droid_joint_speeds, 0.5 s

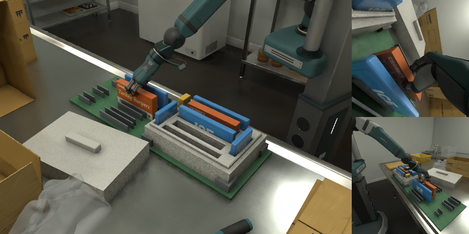R joints -76 56 78 1 -40, 250 698 103, 43 13 -89, -28 96 0, 23, tips 15 29 124, 21 66 125, 4 67 125. Torso joints 732. Base. Camera -666 1152 745, 66 -45 -60, -55 -83 2

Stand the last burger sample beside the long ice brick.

[0.00, -0.21, 0.03, 0.17, 0.00, 0.92, 0.000, 0.003, -0.001, 0.001, -0.004, -0.002, 0.000, -0.002, 0.000, 0.000, 0.000, 0.000, 0.000]
